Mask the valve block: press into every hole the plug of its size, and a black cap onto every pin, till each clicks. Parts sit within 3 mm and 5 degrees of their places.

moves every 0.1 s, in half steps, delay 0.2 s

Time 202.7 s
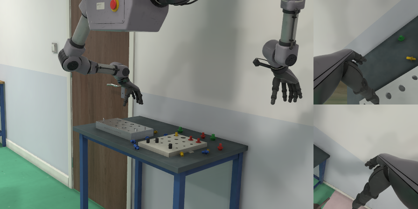C510 R629555599500600500573500568096t515488623i526605624m505606625r484606622l460602603e603439540 L471589742500600500427500432096t515512623i526395624m505394625r484394622l460398603e402525664

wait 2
Lr501511501l500502501
Lr504542494l505524507
Lr505563467l511553495
Lr503549448l512560467
Lr501521458l507537454
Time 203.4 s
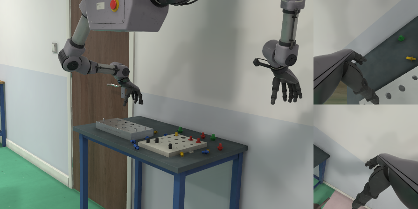C510 R629555599500600500573500568096t515488623i526605624m505606625r484606622l460602603e603439540 L471589742500600500427500432096t515512623i526395624m505394625r488439613l466427609e402525664

Lr500503480l501509467
Lr500501493l499498485
Lr500500495l500499494
R505496490501500497500 L500498500t500496501i500503501m500504500
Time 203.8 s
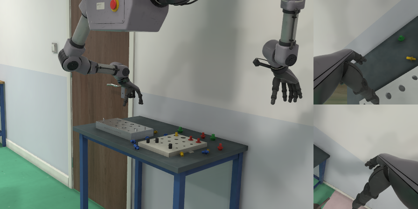C510 R629555599500600500573500568096t515488623i526605624m505606625r484606622l460602603e603439540 L471589742500600500427500432096t515512623i526395624m505394625r489461570l473462563e402525664

R514490477502502492500 L500494500t500493501i499507501m500507500
R521486463502504489500 L500492500t500491501i499510501m500510500
R521486455503504486500 L500492500t500490500i499510500m500510500
R520486449502504485500 L500492500t500490500i499509500m500511500
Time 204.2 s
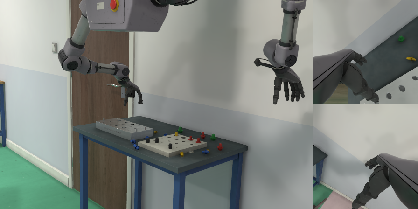C510 R632553595505600501574496567096t515488623i526605624m505606625r484606622l460602603e602440532 L471588742500600500427500432088t515505624i525402626m505401625r489460566l473463560e401525665

R519486445501504483500 L499492498t500489500i499510500m500511500
R516488443498506482500 L500492500t500489500i499510500m500511500
R513490439498508482500 L500492500t500489500i499510500m500511500
R506494439498508482500 L500492500t500489500i499510500m500511500
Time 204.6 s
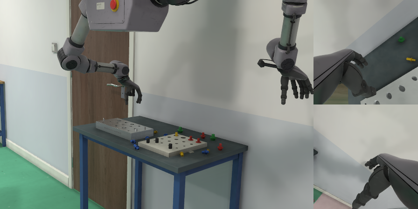C510 R636550584516599501575487565096t515488623i526605624m505606625r484606622l460602603e596446515 L471586742500600500427500432062t515492624i524415626m505415625r489460566l473463560e400524665

R502498440496508483500 L500492500t500490500i499510500m500511500
R496502441494510487500 L501490502t500490500i499511500m500510500
R489508443492510488500 L500488500t500492500i499506500m500505500
R479512449492510491500 L500486500t500497500i500504500m500504500
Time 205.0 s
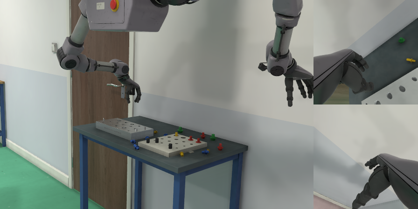C510 R637550571527596497577480560096t515488623i526605624m505606625r484606622l460602603e585458496 L471584742500600500427500432035t515479624i523428626m505429625r489460566l473463560e400523666

R473516453490510492500 L500486500m500501500
R468520461490508495500e410602456 L498488501t500496499i500504499m500504499r500500499l500500499
R462524470489506498500e401614468 L500488500t500499500i500501500m500501500r500499500
R450528482490506504500e401616483 L497486499t500499500
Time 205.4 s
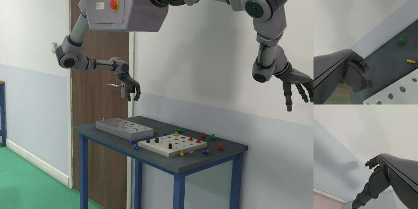C510 R632552561532594488580480557096t515488623i526605624m505606625r484606622l460602603e569476485 L471582742500600500427500432027t515475624i522433626m505433625r489460566l473463560e398521667

R450526492492504505500e412602499 L500486500i500499500
R448528500492500505500e410602512 L503486501m500499500
R444528509491498508500e412600525 L500486500
R442526521493496512500 L500488500r500501500
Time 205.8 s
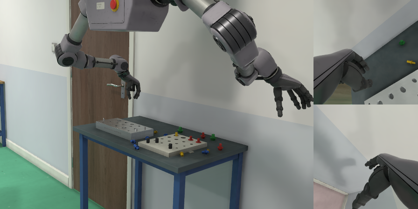C510 R620559559528594481582487556096t515488623i526605624m505606625r484606622l460602603e549498484 L471579742500600500427500432026t515474624i522433625m505433625r489459566l473463559e396519668

R441522530496494512500 L501490502
R443518537498490511500 L500494500
R444514543499488513500 L498492501
R448510545499486513500 L500494500
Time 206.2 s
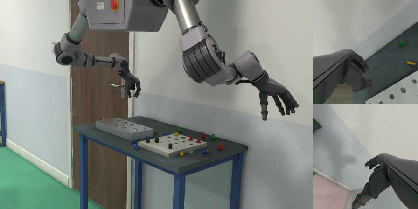C510 R609563564522595480580494559096t515488623i526605624m505606625r484606622l460602603e532517493 L471577742500600500427500432026t515474624i522433625m505433625r489460566l473463559e395518669

R449506549500486512500 L500492500
R453504549504486510500 L500494500
R457500549505486508500 L500494500
R462496548504484507500 L502494499
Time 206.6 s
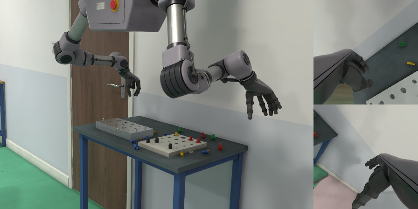C510 R598565576516597483573500568096t515488623i526605624m505606625r484606622l460602603e519529507 L471575742500600500427500432026t515474624i522433625m505433625r489460566l473463559e394517670

R467494545504486507500 L500492500
R476496532503490505500
L500498500
hold
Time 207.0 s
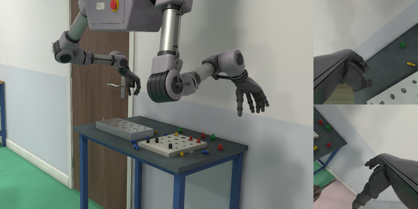C510 R592564583514598486567501574096t515488623i526605624m505606625r484606622l460602603e511535520 L471574742500600500427500432026t515474624i522433625m505433625r489460566l473463559e393516671

hold
R500500500
R500504500 L500504500
R500518500e500516500 L500518500e500518500
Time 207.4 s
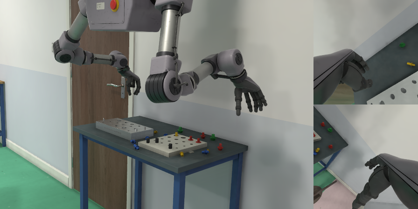C510 R591564584513598487567501574096t515488623i526605624m505606625r484606622l460602603e510535520 L471574742500600500427500432026t515474624i522433625m505433625r489460566l473463559e393516671

R500534500e499534498 L500534500e500534500
R499550498e499544498 L500548500e502548499
R500552500e497544499 L500552500e505552497
R500550500e497544499 L500550500e505550497
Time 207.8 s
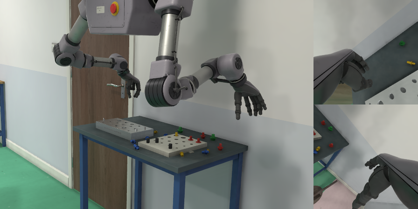C510 R591570584513598487567501574096t515488623i526605624m505606625r484606622l460602603e510541520 L471580742500600500427500432026t515474624i522433625m505433625r489460566l473463559e394522670

R500542500e500542500 L500544500e500544500
R500542500e500542500 L500542500e500542500
R500540500e502542499 L500540500e498540501
R500532500e504542500 L500530500e493534507
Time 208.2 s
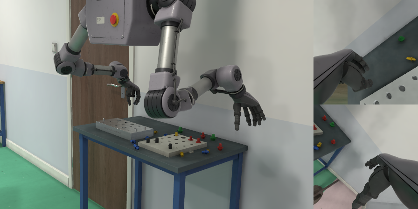C510 R591580583513598487567501574096t515488623i526605624m505606625r484606622l460602603e510550520 L471590742500600500427500432026t515474624i522433625m505433625r489460566l473463559e394532670

Re506528498 L500514500e493518507
hold
hold
hold
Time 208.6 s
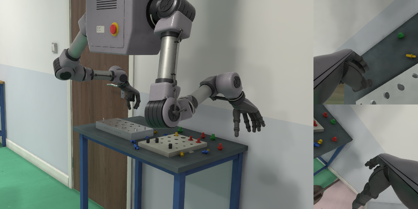C510 R591584583514598487567501574096t515488623i526605624m505606625r484606622l460602603e511556520 L471594742500600500427500432026t515474624i522433625m505433625r489460566l473463559e393536671

hold
B499500499
B495502493
B487506480
B477511464
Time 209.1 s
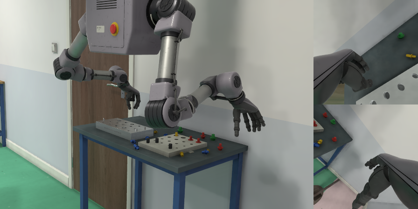C510 R591584583513598487567501574096t515488623i526605624m505606625r484606622l460602603e510555519 L471594742500600500427500432026t515474624i522433625m505433625r489460566l473463559e393536671

B467516451
B460519441
B454523430
B452524426
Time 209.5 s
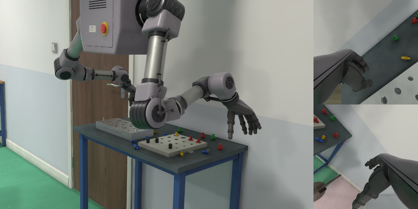C510 R580584567512598485575501566096t515488623i526605624m505606625r484606622l460602603e487555511 L478594738500600500420500440026t515474624i522433625m505433625r489460566l473463559e392536677

B450525424
B450525424
B453524428
B457521435
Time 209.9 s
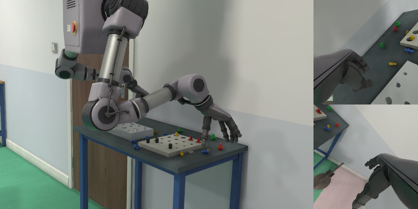C510 R551584540508598483587501549096t515488623i526605624m505606625r484606622l460602603e449555505 L488594729500600500409500459026t515474624i522433625m505433625r489460566l473463559e391536687

B465517446
B473513458
B482509472
B492504488
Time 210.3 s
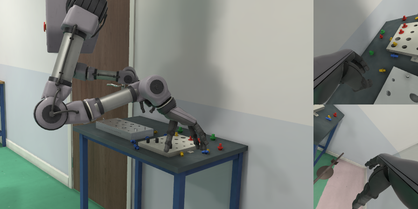C510 R523584522505598482595501533096t515488623i526605624m505606625r484606622l460602603e419555505 L494594719500600500403500476026t515474624i522433625m505433625r489460566l473463559e392536694

hold
hold
hold
hold
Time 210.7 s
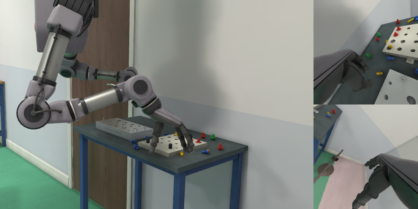C510 R518584519505598482596501529096t515488623i526605624m505606625r484606622l460602603e416555506 L496594717500600500402500479026t515474624i522433625m505433625r489460566l473463559e392536696

hold
hold
L522508505
L548516508
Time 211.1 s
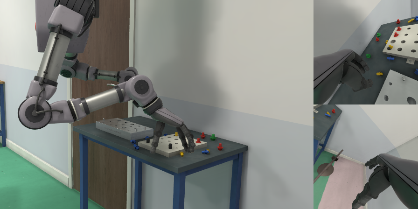C510 R518584519505598482596501529096t515488623i526605624m505606625r484606622l460602603e416555506 L496594717500600500402500479026t515474624i522433625m505433625r489460566l473463559e392536696

L580526510501498497500
L600532515
L612536516
L618536517502500499500
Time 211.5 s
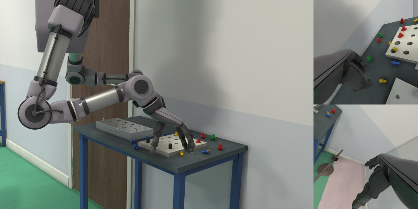C510 R518584519505598481596501529096t515488623i526605624m505606625r484606622l460602603e416555507 L513600720501600500402501478026t515474624i522433625m505433625r489460566l473463559e410548686

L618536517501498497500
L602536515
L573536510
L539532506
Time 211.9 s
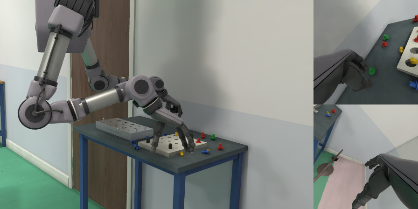C510 R518584519505598481596501529096t515488623i526605624m505606625r484606622l460602603e416555507 L533607723502600499403502478026t515474624i522433625m505433625r489460566l473463559e440549678

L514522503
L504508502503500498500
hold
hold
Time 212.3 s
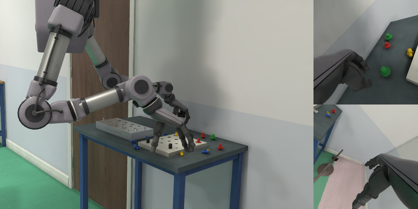C510 R518584519505598482596501529096t515488623i526605624m505606625r484606622l460602603e416555506 L539611724503600500403502478026t515474624i522433625m505433625r489460566l473463559e447547676

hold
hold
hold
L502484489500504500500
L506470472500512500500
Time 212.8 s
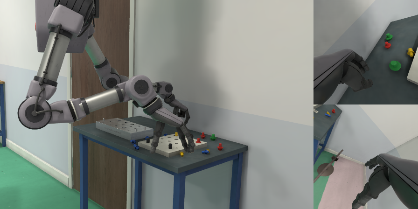C510 R518584519505598482596501529096t515488623i526605624m505606625r484606622l460602603e416555506 L539611724503600501403503478026t515474624i522433625m505433625r489460566l473463559e447548676

L512478440500526500500
L514502415498536501500
L513520423498532501500
L508526452500520500500
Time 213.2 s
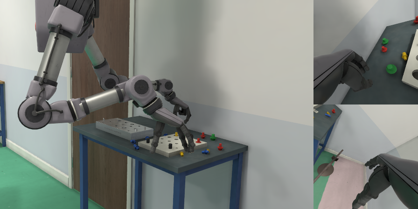C510 R518584520505598482596501529096t515488623i526605624m505606625r484606622l460602603e416555506 L540607715503600501401503490026t515474624i522433625m505433625r489460566l473463559e446550673

L503518482500510500500
hold
hold
hold
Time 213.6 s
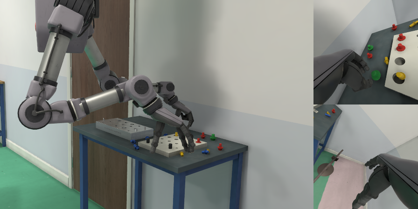C510 R518584519505598482596501529096t515488623i526605624m505606625r484606622l460602603e416555506 L542612706503600500400503504026t515474624i522433625m505433625r489460566l473463559e447550670

hold
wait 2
L504506483
L505514471
L504528473
